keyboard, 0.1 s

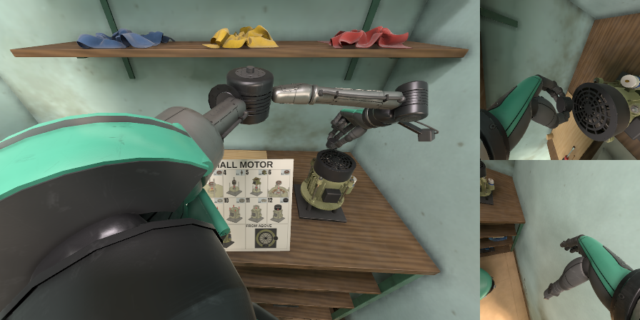R 420 104 -261, 0 100 0, 76 0 66, 96, tips 15 -12 123, 21 106 124, 4 106 125, -13 107 122, -28 104 102. L 302 309 472, -47 87 16, -34 0 -94, 29, tips 16 -24 124, 24 -69 126, 6 -67 125, -10 -43 56, -22 -41 51. Base. Head 57 39. Camera 585, 0 63 77, 100 1 0

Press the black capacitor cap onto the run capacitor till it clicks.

L> d22 r1 s9 x15 thumb 0 -3 -1 index 0 1 0 middle 0 2 -1
